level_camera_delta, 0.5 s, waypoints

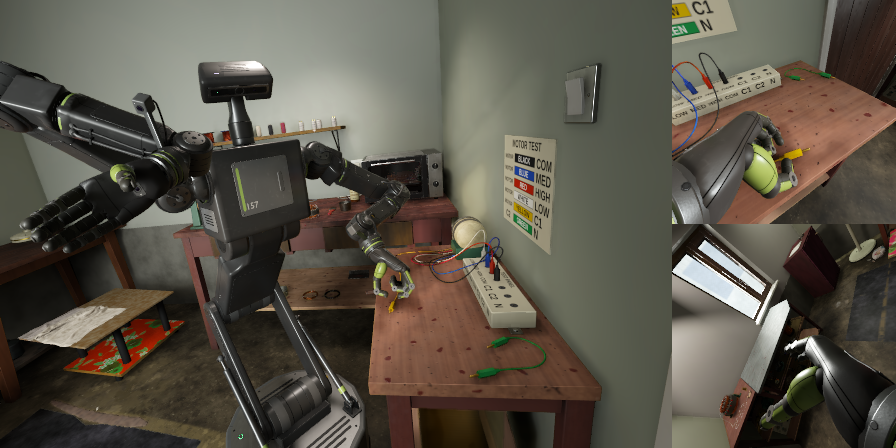R -318 46 385, 24 13 -96, -94 28 -20, 96, tips 15 -12 123, 21 106 124, 4 106 125, -13 107 122, -28 104 102. L 92 430 746, -18 86 -47, -93 0 37, 11, tips 18 -28 106, 17 -66 108, 6 -43 74, -10 -41 66, -21 -39 60. Base. Camera 449, -3 27 96, 99 13 0

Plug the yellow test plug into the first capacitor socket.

R500500500t500500500i500500500 L498523489500501500501i500500500m500500500r500500499l500500500 B500500500
